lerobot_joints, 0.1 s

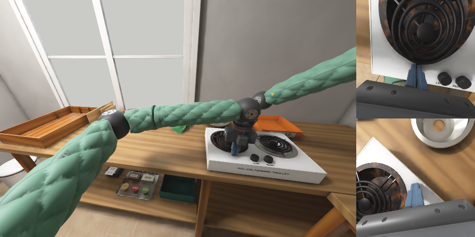R joints -8 134 -16 121 -47 31 -23, 616 -533 85, 30 17 -94, 50 -87 0, 0. L joints 91 -12 -83 99 92 -97 -95, 459 -383 85, 0 0 -100, -43 -90 0, 2. Torso joints 454. Base. Camera 145 -31 463, 85 -25 -46, -28 -96 0
{"right_j1.pos": -7.7, "right_j2.pos": 134.3, "right_j3.pos": -16.2, "right_j4.pos": 120.6, "right_j5.pos": -46.6, "right_j6.pos": 31.3, "right_j7.pos": -22.6, "right_grip.pos": 0, "left_j1.pos": 90.6, "left_j2.pos": -11.6, "left_j3.pos": -82.5, "left_j4.pos": 98.8, "left_j5.pos": 91.5, "left_j6.pos": -97.0, "left_j7.pos": -94.9, "left_grip.pos": 2, "t1.pos": 454.2, "forward.pos": 0.0, "left.pos": 0.0, "turn_left.pos": 0.0}

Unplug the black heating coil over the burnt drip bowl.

{"right_j1.pos": -8.8, "right_j2.pos": 134.4, "right_j3.pos": -16.3, "right_j4.pos": 120.7, "right_j5.pos": -47.2, "right_j6.pos": 30.2, "right_j7.pos": -22.3, "right_grip.pos": 0, "left_j1.pos": 90.6, "left_j2.pos": -11.5, "left_j3.pos": -82.4, "left_j4.pos": 99.1, "left_j5.pos": 91.5, "left_j6.pos": -97.0, "left_j7.pos": -94.6, "left_grip.pos": 0, "t1.pos": 453.3, "forward.pos": 0.0, "left.pos": 0.0, "turn_left.pos": 0.0}
